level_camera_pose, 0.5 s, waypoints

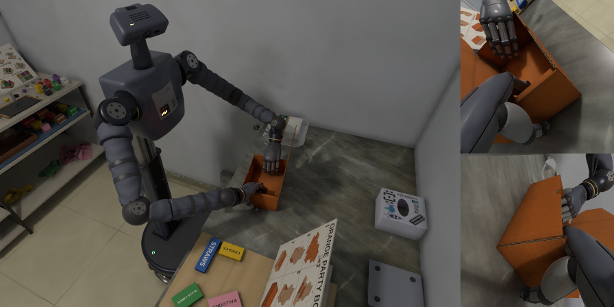R 87 949 751, 58 81 -1, 27 -18 95, 64, tips 15 8 125, 21 87 126, 4 86 126, -13 87 121, -27 87 109. L 154 958 953, 4 100 -3, 35 1 94, 25, tips 15 -27 124, 21 -67 125, 4 -67 125, -12 -67 122, -28 -69 109. Base. Camera 1875, -2 67 74, 100 3 0
R522737438558581499527482595064t500500500i500500500m500500500r500500500l500500500 L538739488504600497535501594025t500500500i500500500m500500500r500500500l500500500 B500500500

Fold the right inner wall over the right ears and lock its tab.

R523742438563577505525474593065t500499500r500501500l500502500 L539741488504600499536499593027i501497501m500501500l500499500
